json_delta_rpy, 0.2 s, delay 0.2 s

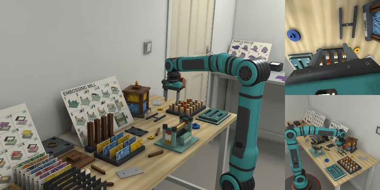R 525 -264 117, 0 1 -100, 100 -8 0, 66. Base. Camera -57 1508 756, 38 -87 -31, -91 -41 2

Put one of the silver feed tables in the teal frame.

{"arm": {"position": {"x": 31.4, "y": -39.1, "z": -7.8}, "rotation": {"roll": 0.1, "pitch": 0.0, "yaw": 5.1}}}
